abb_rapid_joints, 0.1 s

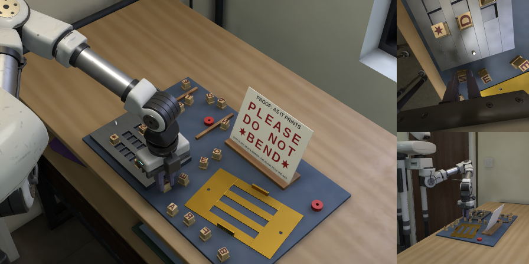R joints -49 107 102 135 85 69 -156, 565 -93 33, -1 0 -100, 96 -29 -1, 16. Torso joints 599. Base. Camera -46 -636 1036, 56 41 -72, 59 -81 0
MoveAbsJ [-49.2,107.4,101.9,135.1,85.2,69.2,-156.0], vmax, fine, tool0;
g_MoveTo 15.8;
Set_torso [599.0];
Set_base [0.0,0.0,0.0];

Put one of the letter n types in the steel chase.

MoveAbsJ [-50.5,109.0,98.7,135.3,81.9,70.4,-154.8], vmax, fine, tool0;
g_MoveTo 0.0;
Set_base [0.2,0.0,0.0];
